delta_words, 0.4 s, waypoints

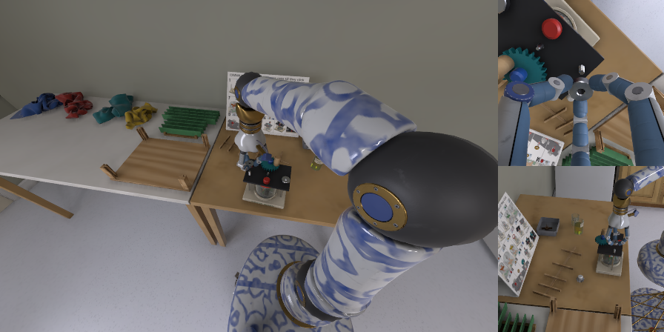R 3 432 369, -1 100 0, -100 -1 3, 22, tips 0 -19 146, 16 10 146, -18 9 146. Base. Camera 624, 0 77 63, 100 0 0

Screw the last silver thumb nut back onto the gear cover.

R down 23 near 3 tipaway 0 close 15t500515493i482491490m522489487 B500500500
